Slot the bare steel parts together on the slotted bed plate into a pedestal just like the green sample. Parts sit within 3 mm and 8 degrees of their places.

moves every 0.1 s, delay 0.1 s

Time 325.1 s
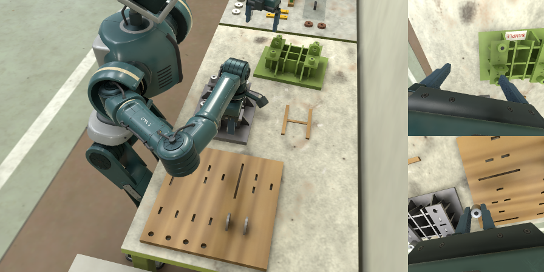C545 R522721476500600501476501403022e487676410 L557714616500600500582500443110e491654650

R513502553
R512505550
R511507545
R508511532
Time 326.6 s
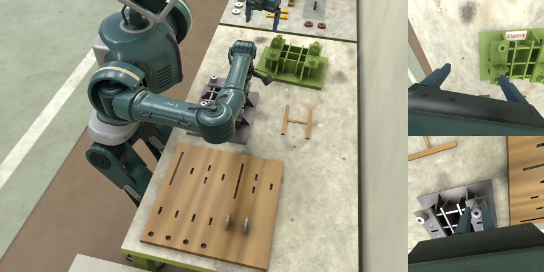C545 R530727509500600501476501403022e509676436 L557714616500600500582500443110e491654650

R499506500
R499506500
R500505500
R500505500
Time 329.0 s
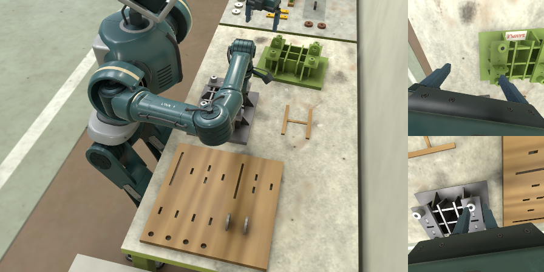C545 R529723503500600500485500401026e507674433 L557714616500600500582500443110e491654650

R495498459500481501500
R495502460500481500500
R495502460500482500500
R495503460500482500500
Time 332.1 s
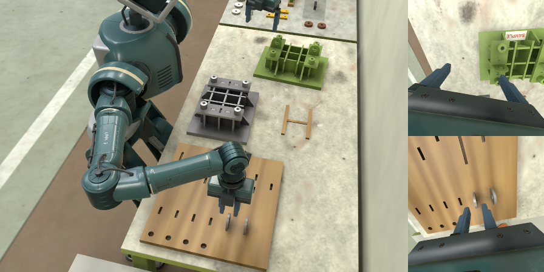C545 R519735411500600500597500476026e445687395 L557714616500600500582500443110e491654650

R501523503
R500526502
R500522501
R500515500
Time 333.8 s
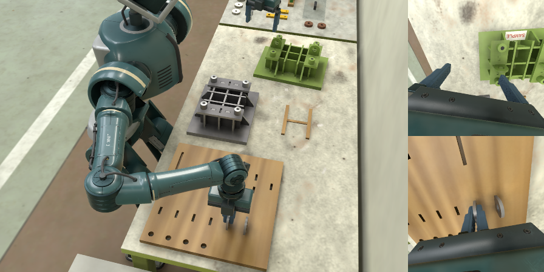C545 R519747412500600501597500477006e445689395 L557714616500600500582500443110e491654650

R500457503
R501454514e508489501
R501458526e514488502
R502468539e519490502
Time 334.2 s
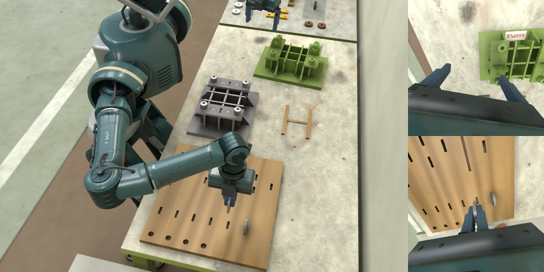C545 R519730415501600501597500476006e447686395 L557714616500600500582500443110e491654650

R502479547
R502488552
R502494553
R503498554
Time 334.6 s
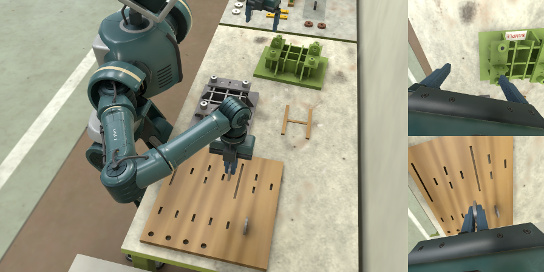C545 R520719437500600500597500477006e457682396 L557714616500600500582500443110e491654650

R503500554e535494511
R502501554e536491514
R502500554
R502500554
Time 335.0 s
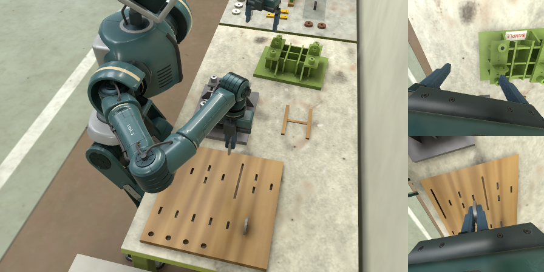C545 R521719460500600500597500477006e472680401 L557714616500600500582500443110e491654650

R503500554
R503500554
R502500554
R502500554
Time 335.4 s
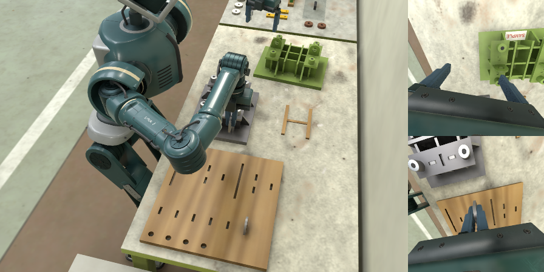C545 R522719484500600501597500477006e491677413 L557714616500600500582500443110e491654650

R502500554
R502500554e530491542
R502499554
R502499554
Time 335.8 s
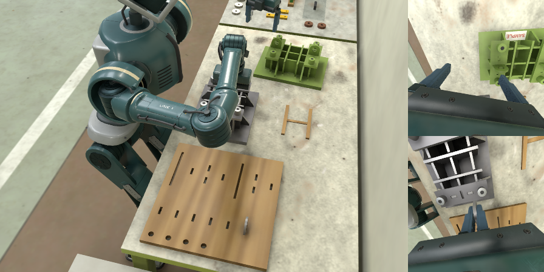C545 R522719507500600500597500477006e506674431 L557714616500600500582500443110e491654650

R503500554
R503501553
R502503553
R502505550
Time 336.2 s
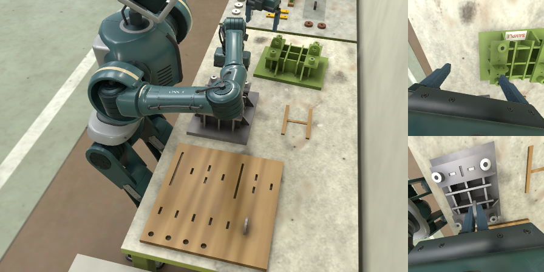C545 R523719528499600500597501477006e515672453 L557714616500600500582500443110e491654650

R502508544
R502511531
R502512518
R501509507
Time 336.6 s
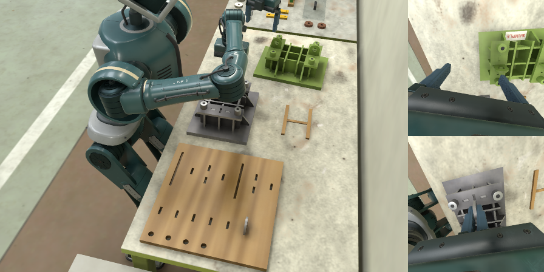C545 R523723548500600500597501477006e518672471 L557714616500600500582500443110e491654650

R501505501
hold
hold
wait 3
R500501501
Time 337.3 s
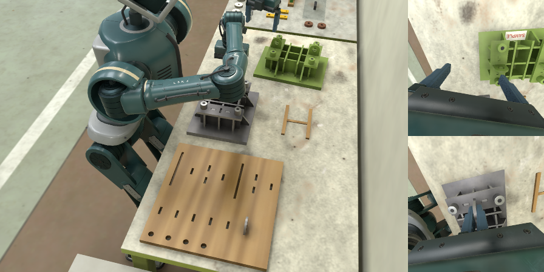C545 R524725548500600501597500477006e518674473 L557714616500600500582500443110e491654650

R500502503
R499503505
R500503504
R501504502
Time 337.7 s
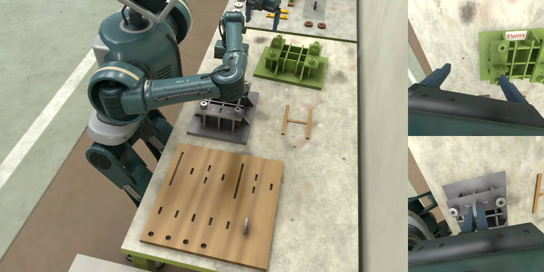C545 R523726550500600501597500477006e518674474 L557714616500600500582500443110e491654650

R502505500
R501506499
R500505500
R498502500
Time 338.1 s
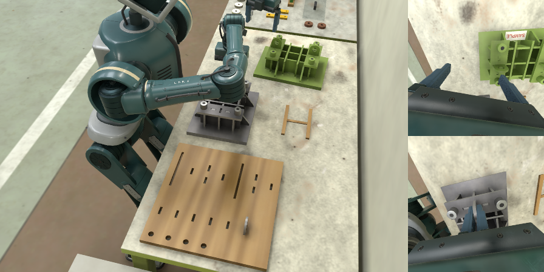C545 R524729550500600501597501477006e518675474 L557714616500600500582500443110e491654650

R498500501
R497500501
hold
R499502500
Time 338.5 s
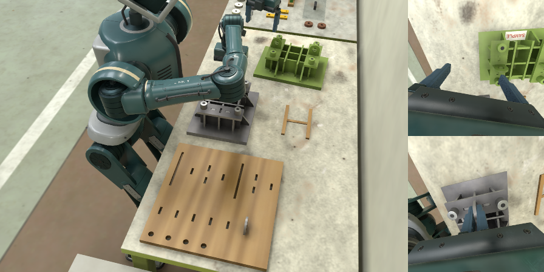C545 R523729550500600501597500476006e518675474 L557714616500600500582500443110e491654650

R501504500
R501505500
R500504500
hold
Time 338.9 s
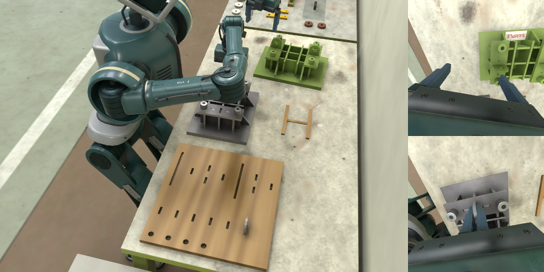C545 R524730550500600501597501477006e518676474 L557714616500600500582500443110e491654650

hold
R500500500
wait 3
R500500500500500500510
hold
hold
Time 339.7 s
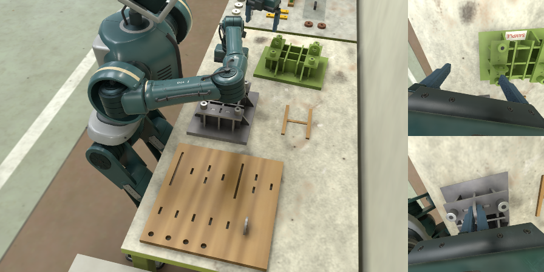C545 R524730550500600501597500477011e518676474 L557714616500600500582500443110e491654650

hold
R500498500500500500506
R500488500
R500475498501500499504
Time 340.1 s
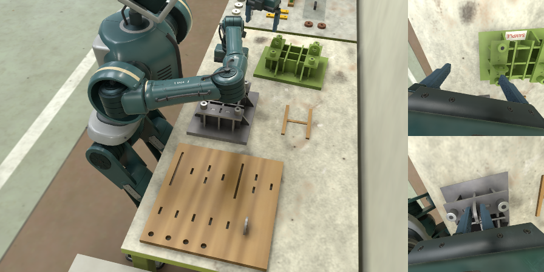C545 R524730550500600501597501477022e518676474 L557714616500600500582500443110e491654650

R500466488
R501465475500500500500
R502476462
R502490452
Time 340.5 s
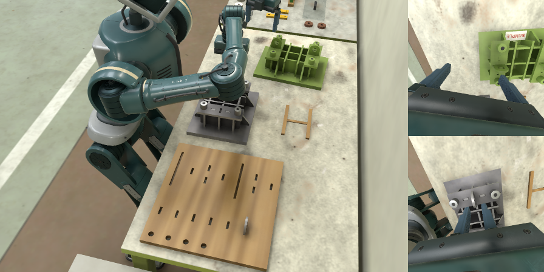C545 R524717545501600502597500477026e517670469 L557714616500600500582500443110e491654650

R502500447
R502504447
R503505448
R503505448
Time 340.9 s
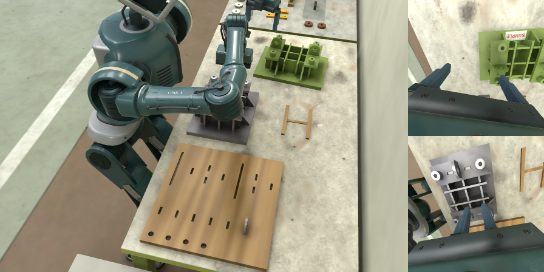C545 R525715523501600502597500477026e513671448 L557714616500600500582500443110e491654650

R502505447
R502504447
R502504447
R502504448
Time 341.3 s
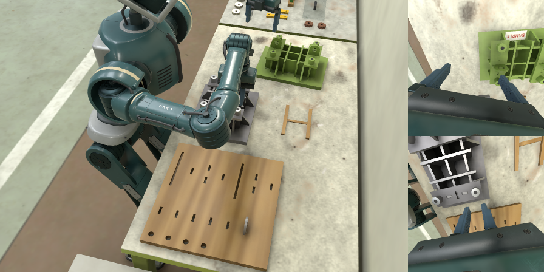C545 R526717500501600502597500477026e504675428 L557714616500600500582500443110e491654650

R503504448
R503504448
R502504447
R502504448
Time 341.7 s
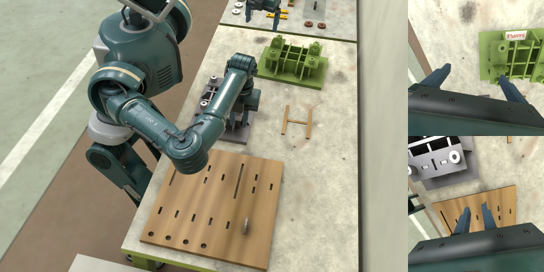C545 R527719477501600502597500477026e490679412 L557714616500600500582500443110e491654650

R502504448
R503504448499501501500
R503504447e469501485
R503504447
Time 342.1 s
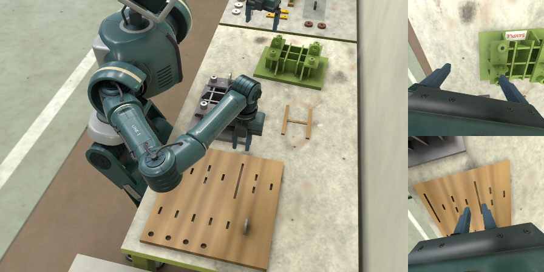C545 R529721455500600502597500476026e475682403 L557714616500600500582500443110e491654650

R502504448
R502504448
R503505448
R503507448
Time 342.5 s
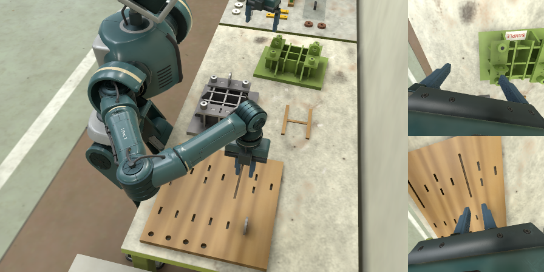C545 R530723432500600502597500476026e464683398 L557714616500600500582500443110e491654650

R502514454
R501521463
R501523477
R501520490
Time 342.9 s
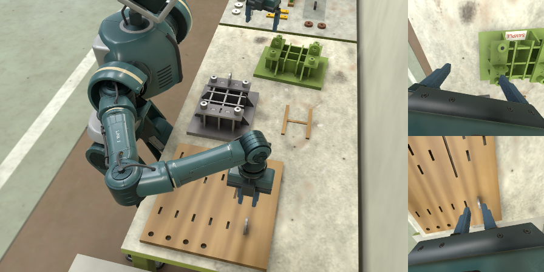C545 R531729412500600502597500476026e458686396 L557714616500600500582500443110e491654650

R500513497
R500506500
hold
hold
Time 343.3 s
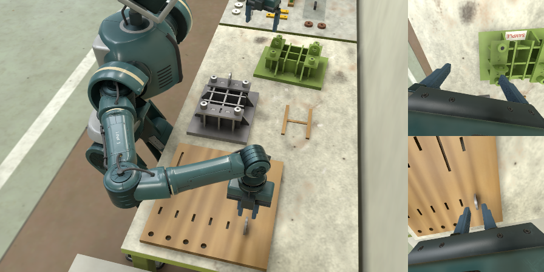C545 R531735409500600501597500476026e457687396 L557714616500600500582500443110e491654650

R500500500
hold
hold
R501508500
R501517500
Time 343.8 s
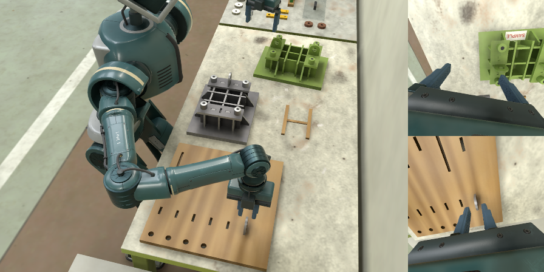C545 R531735409500600501597500476026e457687396 L557714616500600500582500443110e491654650

R500524500500499500500
R500526500
R500521500
R500514500
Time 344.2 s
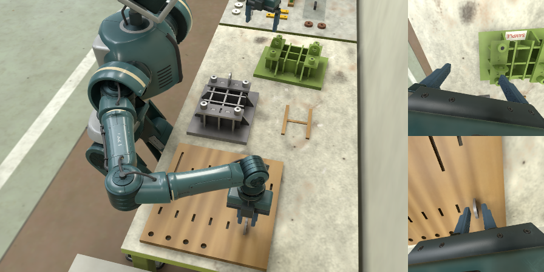C545 R531744409500600501597500477026e457690396 L557714616500600500582500443110e491654650

R500507500
hold
hold
R500500500500500499474
hold
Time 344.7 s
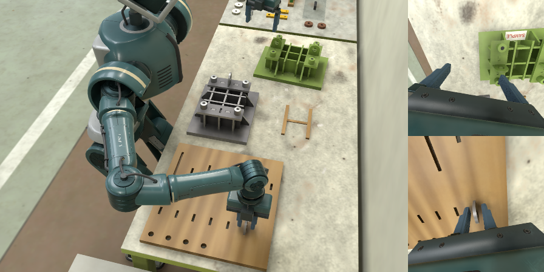C545 R531748409500600501597500477026e457691396 L557714616500600500582500443110e491654650

hold
hold
hold
hold
